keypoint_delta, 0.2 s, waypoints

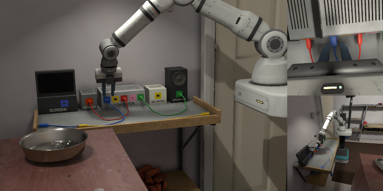R -166 362 1648, -9 91 39, 97 0 23, 26. Base. Camera 442, -1 22 97, 100 3 0

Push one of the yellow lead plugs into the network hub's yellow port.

R525492487513501506515500495 B500500500
